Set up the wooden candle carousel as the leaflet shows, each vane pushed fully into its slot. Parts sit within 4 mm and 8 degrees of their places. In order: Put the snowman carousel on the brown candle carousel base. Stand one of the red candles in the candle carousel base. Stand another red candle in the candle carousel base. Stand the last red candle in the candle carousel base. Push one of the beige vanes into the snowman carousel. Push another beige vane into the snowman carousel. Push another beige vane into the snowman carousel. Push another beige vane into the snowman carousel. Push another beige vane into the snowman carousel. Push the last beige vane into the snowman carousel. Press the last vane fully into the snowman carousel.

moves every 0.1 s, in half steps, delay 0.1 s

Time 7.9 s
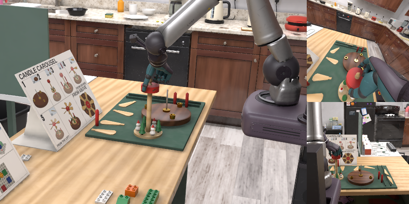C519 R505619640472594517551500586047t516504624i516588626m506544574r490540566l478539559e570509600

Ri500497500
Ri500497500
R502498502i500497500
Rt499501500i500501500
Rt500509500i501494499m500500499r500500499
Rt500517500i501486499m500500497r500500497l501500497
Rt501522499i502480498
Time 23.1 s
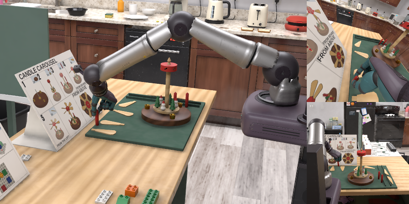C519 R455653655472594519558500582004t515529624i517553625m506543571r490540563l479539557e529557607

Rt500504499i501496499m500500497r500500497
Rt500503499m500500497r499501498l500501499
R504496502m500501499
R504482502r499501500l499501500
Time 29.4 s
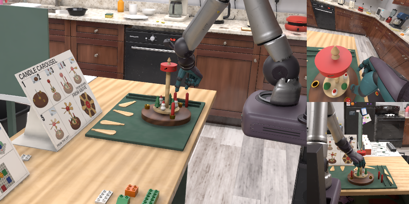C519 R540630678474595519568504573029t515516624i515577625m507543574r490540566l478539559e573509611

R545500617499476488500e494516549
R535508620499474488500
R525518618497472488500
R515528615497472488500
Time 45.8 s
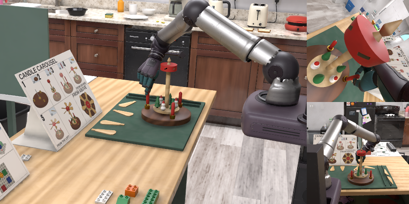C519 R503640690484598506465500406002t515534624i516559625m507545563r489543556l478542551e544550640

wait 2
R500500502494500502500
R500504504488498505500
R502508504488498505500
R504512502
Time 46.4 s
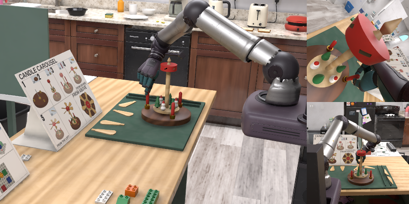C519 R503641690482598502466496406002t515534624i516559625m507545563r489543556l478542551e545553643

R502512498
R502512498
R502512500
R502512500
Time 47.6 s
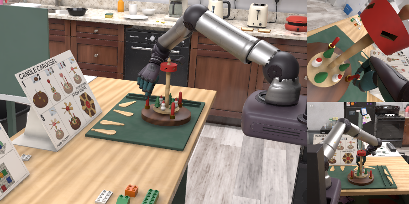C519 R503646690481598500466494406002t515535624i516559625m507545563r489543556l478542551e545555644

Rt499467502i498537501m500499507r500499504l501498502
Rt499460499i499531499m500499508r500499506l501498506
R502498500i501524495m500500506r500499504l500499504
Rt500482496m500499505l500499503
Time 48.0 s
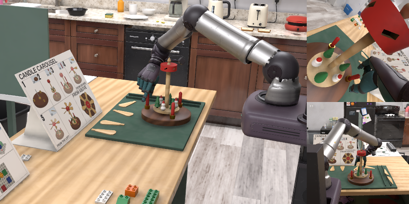C519 R503646690482598500466494406048t515506627i514593627m507544569r490542560l479540554e545555645

Rr500500502l500500502
hold
Rr500500502l501500502
Rt500506501i500498500r500499503l501500502
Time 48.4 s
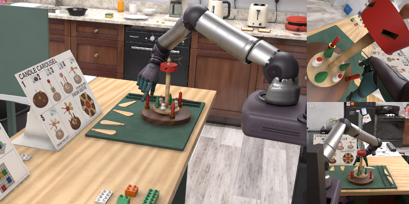C519 R503646690482598500466494406069t515488623i515601625m507543574r490541564l478539558e545556645

R502484498t500516501i500489500e496498494
R502468498t500516498
R492450495502498502500t500513494
R477440490502494504500t500512486i499492488
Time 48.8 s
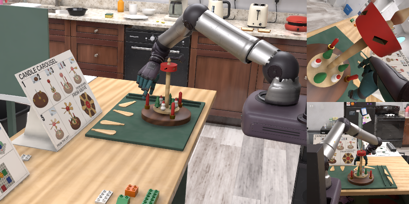C519 R503642690481598500466494406047t515505622i515590625m507543574r490540566l479539559e545553643

R446444478504488504500t500511485i500488482
R417456464508482503500t500505491i501489484
R396480450510480503500t501504495i501497493e469520466
R391500440512480501500t500501500i500501501e461534465
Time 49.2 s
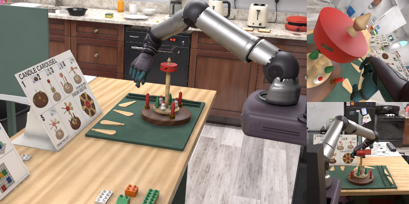C519 R493634686479598502473496404031t516515609i516577608m507543574r490540566l479539559e544551641

R395524434512482501500t500505498i500498499m500500498r500500498l500500499e459544463
R402542429512484501500t500499500i500500499m500501500r501500500l500499500
R414560426508490503500t500501500i500497499m500500499r500500499l500500499
R426570425504496506500t500499499i500500499m500500501r500500501l500500501
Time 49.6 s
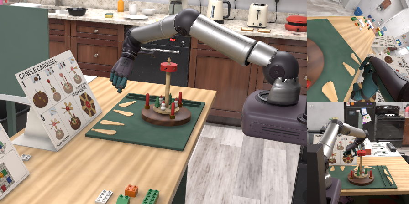C519 R474639675479598507484503401028t516517607i516577608m507543574r490540565l478539559e537558634

R441580432501504512500
R456584443497510514500t500500499
R475580462495512514500
R490572481495510510500e492534499
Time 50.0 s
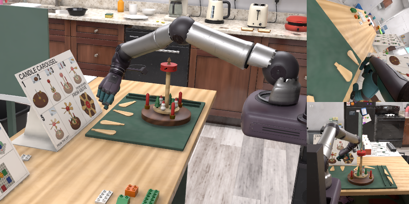C519 R463653664473596507482502402028t516517607i516577607m507543574r490540566l478539560e533564629

R497552492e492534503
R502536498
R502518500
hold
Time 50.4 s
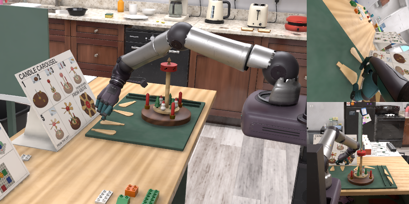C519 R462662662470595507478500402028t516517607i516577607m507543574r490540566l478539560e531569629

R502502500
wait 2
R502500500
R502504500
R502510500
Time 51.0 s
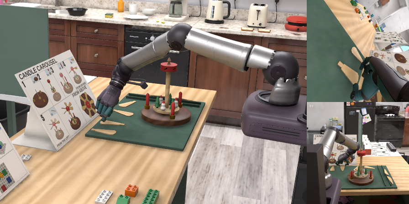C519 R462663662470595507478500402028t516517607i516577607m507543574r490540566l478539560e531570630

R502512500
R502512500
R502510500
R502510500
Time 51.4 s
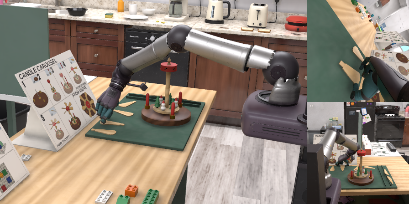C519 R462666662470595507478500402028t516517607i516577607m507543574r490540566l478539560e531572630

R502510500
R502510500
R502510500
R502510500
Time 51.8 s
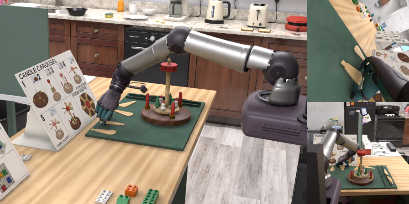C519 R462668662470595507478500402028t516517607i516577607m507543574r490540566l478539560e531573630

R502498500i500500501
hold
Ri500500501
hold
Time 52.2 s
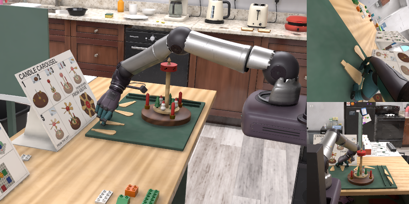C519 R462668662470595507478500402028t516517607i516576607m507543574r490540566l478539560e531573631

Ri500501501
hold
Rt500501500i500498501
Rt501505500i501495501
Ri501495500
Rt501505500i501495500
Ri500495500
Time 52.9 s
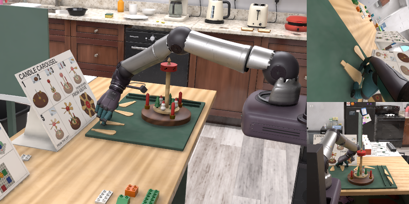C519 R462668662470595506478500402022t517521607i517572608m507543574r490540566l478539560e531573631

Rt499500500i500498500
Ri500497499m500500499r500500499l501500499
Rt500505498i501494497m500500497r500500497l501500497
Rt501509497i502490496
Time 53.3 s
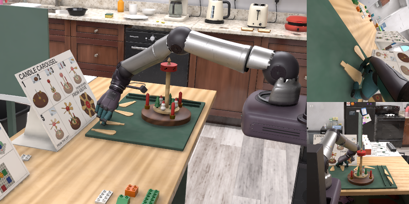C519 R462668662470595507478500402021t516521607i517571607m507543574r490540566l479539559e531573631

Rm500500497r500500497l501500497
Rt501509497m500500497r500500497l501501497
Rt501510497i501489497m500500497
Rm500500497r500500497l500500498
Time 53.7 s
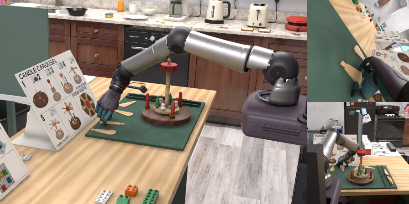C519 R462668662470595507478500402021t516521607i517571607m507543569r490540561l479540555e531573631

Rm500500497r500500497l500500498
Ri502489496m500500497l500500498
R502492500m500500497r500501497l500501498
R502482500
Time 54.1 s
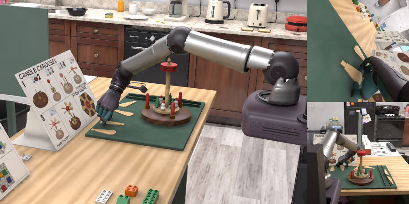C519 R462668662470595507478500402021t517521607i517571608m507543566r490540559l479540553e531573631

R502470500t500509497i501491497m500501498l500501499
R502464500t500505498i501494498m500501498r500501499l500501499
R502468500i501495498
R502474500m500501499r499501499
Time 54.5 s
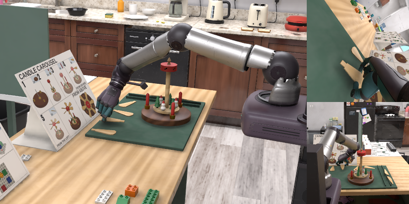C519 R462663662470595507478500402022t517521607i517571608m507544563r490542557l478541551e532570630

R502484500r499501499
hold
R502496500
hold
hold
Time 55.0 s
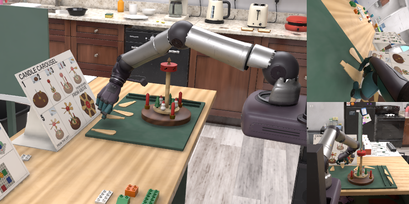C519 R462660662470595507478500402022t517521607i517571608m507545563r490542556l478542551e532568630

R504482502
R505464510502502498500
R506438526502504496500
R509424545502508494500
R517414565500514496500e516478525
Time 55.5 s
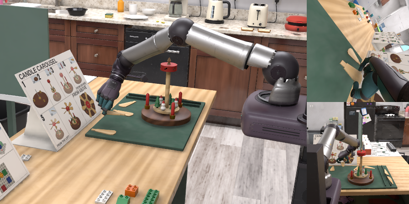C519 R462655664471596507477501403022t517521607i517571608m507545563r490542556l478542551e533565630

R524412578498518498500
R530412584496522504500
R537416589495526508500
R543420591493530513500
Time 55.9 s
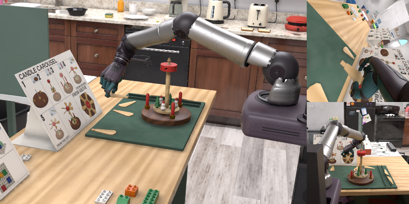C519 R466640677473596509468500405022t517521607i517571608m507545563r490542556l478542551e537560635

R549424591491532515500
R559428588489534519500e545458535
R567432585488536523500e547456535
R575436583484536525500e551458536
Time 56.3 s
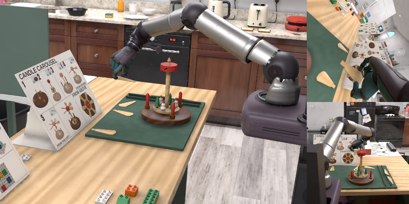C519 R475625694466593510449490415022t517521607i517571608m507545563r490542556l478542551e546550643

R580438578480536526500e557462542
R588442572476532528500e563466543
R591444561474530528500e563470541
R590454545474526528500e555476536
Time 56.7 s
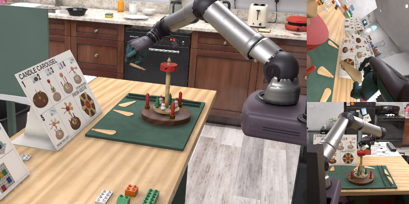C519 R487616707455589508436474428022t517521607i517571608m507545563r490542556l478542551e554545648

R582466526474520524500e550480528
R566484501479512518500i501493498r500501500e537480515
R549498482485508511500i501494498e522480504
R530506474
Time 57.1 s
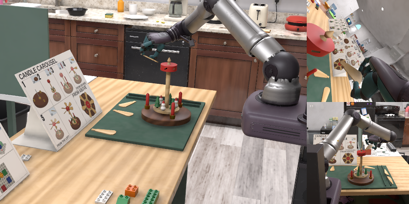C519 R501609712443582502433454442022t517521607i517571608m507545563r490543556l478542551e564540653

R520506476
R511504483
hold
R504500496
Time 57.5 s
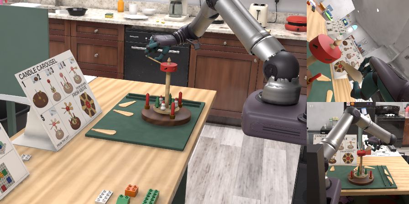C519 R505610709441580500433450445022t517521607i517571608m507545563r490543556l478542551e565537652

hold
hold
R506498494
R505498490502500502500
R507498487
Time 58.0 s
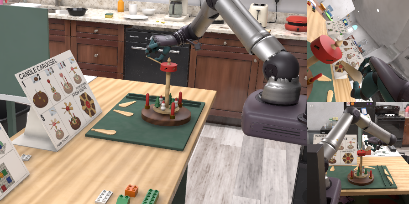C519 R505610708441581500433451445022t517521607i517571608m507545563r490543556l478542551e565537652

R507500489
R507500491
R507500491
R505500492
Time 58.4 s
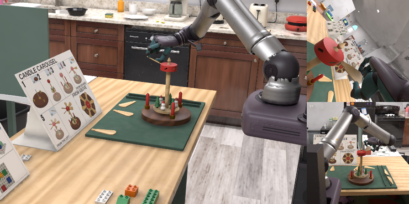C519 R506611707440580501433451445022t517521607i517571608m507545563r490543556l478542551e565536651

R505500492
R506498494
hold
R504498496
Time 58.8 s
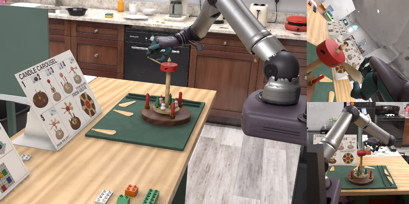C519 R507611706440580501433451445022t517521607i517571608m507545563r490543556l478542551e565535650

hold
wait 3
R504498498
R506498496
R507500491
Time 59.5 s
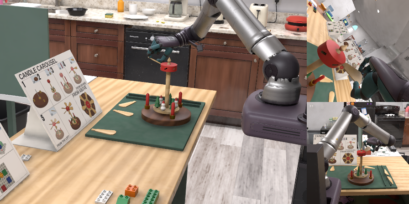C519 R507611705440580501433451444022t517521607i517571608m507545563r490543556l478542551e565535650

R509500487
R509500487
R509500487
R507500491
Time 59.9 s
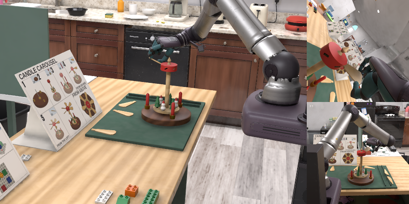C519 R508611704440580501433451445022t517521607i517571608m507545563r490543556l478542551e566534650

R506500494
R504498496
hold
hold
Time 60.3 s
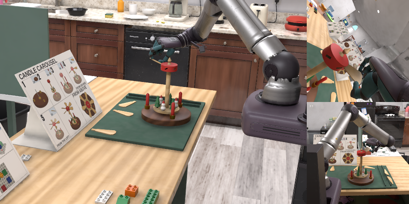C519 R509611703440580501433451445022t517521607i517571608m507545563r490543556l478542551e566533649

hold
hold
hold
R502498496
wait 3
Rt500503499i500495498
Rt500501500i500498500
Rt500499500i500501500
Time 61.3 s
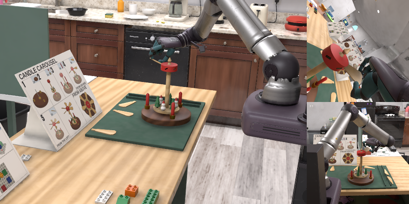C519 R509611703440580501433451444022t517521607i517571608m507545563r490543556l478542551e566533649

Rt499497500i500504500
Rt498495500i500506500
Rt499496500i499505500m500499504r500498503l500500502
Rt500498500m500498507r500499503l500499503
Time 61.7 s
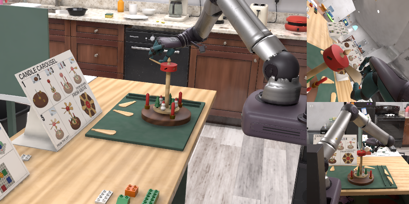C519 R509611703440580501433451444028t515518607i517575608m507545563r490543556l478542551e566533649

Rm500499508r500498507l501498506
Rm500500507l501498505
Rr500500504l500500503
R504496498i500500499m500500503r500500502l500500502
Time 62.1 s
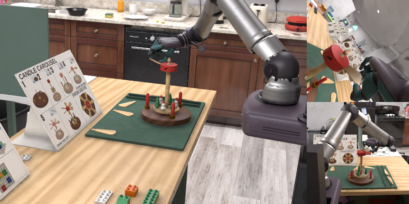C519 R509611703440580501433451444029t516517607i516577608m507544572r490541563l479539557e566533649

R512486497r500500502l500500502
R520474498
R522460500502502498500
R516454503500506494500r500499501
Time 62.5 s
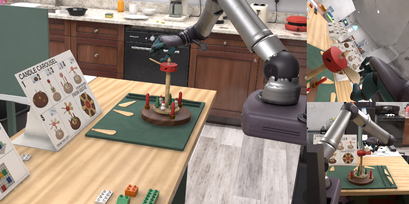C519 R511608703440580501433451444029t516517607i516577607m507544574r490541565l478539559e567532648

R493450511499514484500
R467456521494524474500e483480459
R444470526493534464500e466490454
R432488529491542461500e456502455
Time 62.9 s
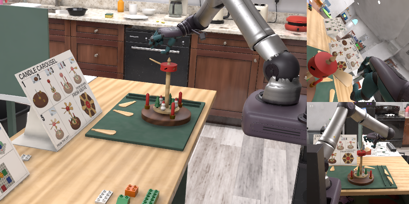C519 R509601705449586505423457452029t516517607i516577607m507544574r490540566l478539559e568527644

R426506528493548458500
R428520528495550460500
R430536525497552462500
R434548525499554464500
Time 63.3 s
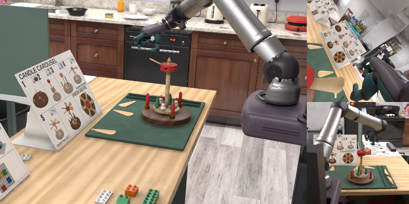C519 R497603711475596511405477478029t516517607i516577607m507544574r490540566l478539559e559528636

R435560521503556466500
R439570519508556469500
R443584516510556471500e418578452
R449596516512558475500e416594452
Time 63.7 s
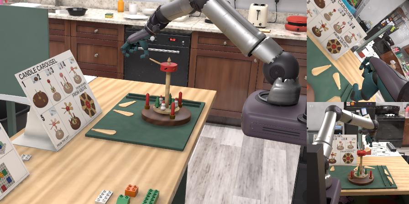C519 R487614715499599516401498511029t516517607i516577607m507544574r490540566l478539559e548536630

R457610513514556479500e420606452
R467618509517554485500e428612453
R480624506517550491500e440612456
R492626501516544497500e451610460
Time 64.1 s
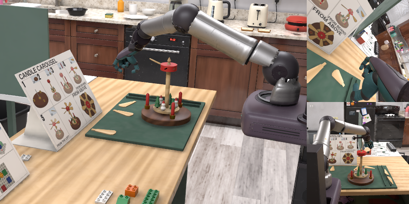C519 R480633718518596520410507544029t516517607i516577607m507544574r490540566l478539559e534553622

R502620500514538503500
R506610500513532507500
R506590500509522507500
R506572498
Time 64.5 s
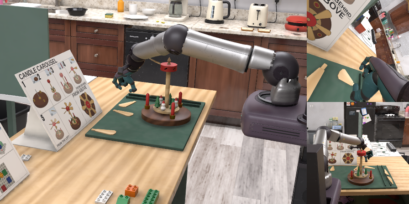C519 R480655718521595523423501564029t516517607i516577607m507544574r490540566l478539559e526573616

R504550500
R504532500
R502518500
hold
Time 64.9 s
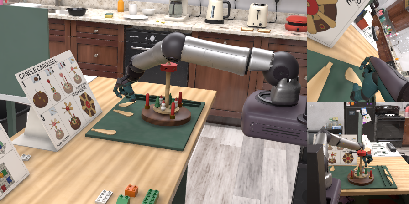C519 R480662718521595523424500565029t516517607i516577607m507544574r490540566l478539559e526576616

hold
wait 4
R504498502
hold
hold
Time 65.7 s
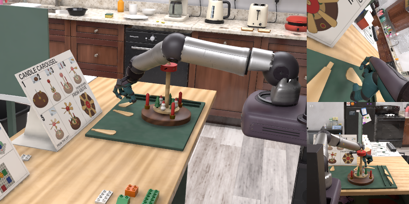C519 R480663718521595523424500565029t516517607i516577607m507544574r490540566l478539559e526577617

hold
R500510500
R500520500
R500526500e498528502
R500524500
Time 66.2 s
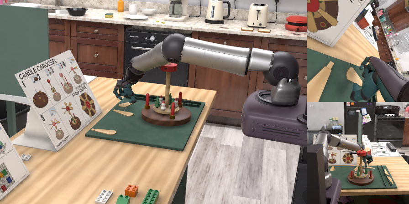C519 R480664718521595523424500565029t516517607i516577607m507544574r490540566l478539559e526578617

hold
R502506500
hold
hold
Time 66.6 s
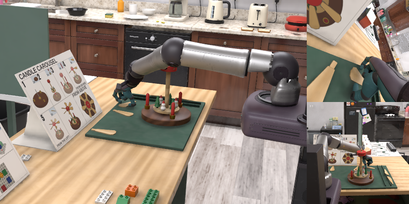C519 R480668718521595523424500565029t516517607i516577607m507544574r490540566l478539559e526581617

Rt501506499i500495500
hold
hold
Ri500495500
Ri501495500
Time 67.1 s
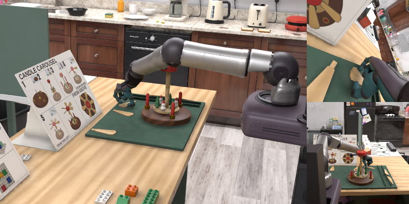C519 R480668718521595523424500565021t517522606i517572607m507544574r490540566l478539559e526581617

Rt500499500
Rt499496500i500495500
R502496498t500502500i500499500
R502486498t500505499i500497499m500500497r500500497l501500498
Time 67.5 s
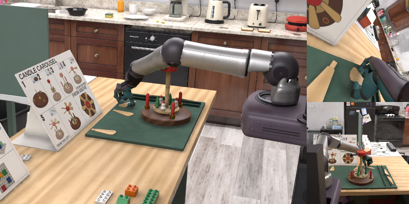C519 R480667718521595523424500565020t516520606i517566607m507544574r490540566l478539559e526581617

R502476500
R502468500t500505499i501495498m500500497r500500497l501501497
R502466500i501493498m500500497r500500497
R502470500m500500497r500500497l501500498
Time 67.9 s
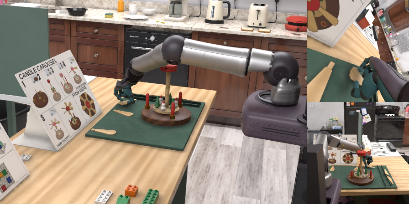C519 R480664718521595523424500565018t517523607i517568608m507544571r490540563l479540557e526579617

R502478500i501493497m500500497r500500497l500500498
R504488500t500505498m500500497r500500497l500500498
R502492500m500500497l500500498
Rm500500497r500501497l500501498
